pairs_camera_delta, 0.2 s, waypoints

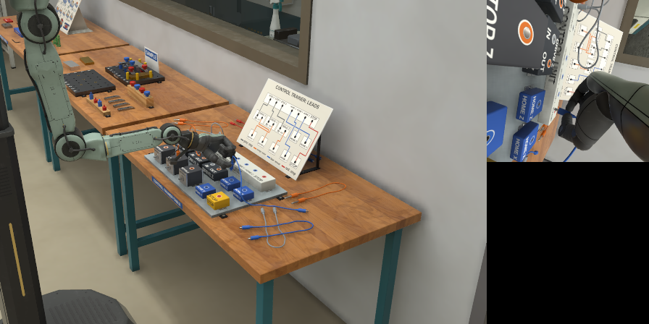R -34 9 2189, 78 62 -12, 44 -39 81, 0, tips 23 41 129, 25 66 131, 8 54 76, -13 52 68. Base. Camera 1078, 1 -90 -44

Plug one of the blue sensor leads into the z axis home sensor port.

position x=+1 y=+0 z=+0 rotation rx=+0.4 ry=-0.2 rz=+0.5 grip=+1 thumb thumb_x=+0 thumb_y=+7 thumb_z=-4 index index_x=+2 index_y=-9 index_z=-5 middle middle_x=+0 middle_y=+0 middle_z=+0 ring ring_x=+0 ring_y=+0 ring_z=+0 | base forward=+0 left=+0 turn_left=+0.0
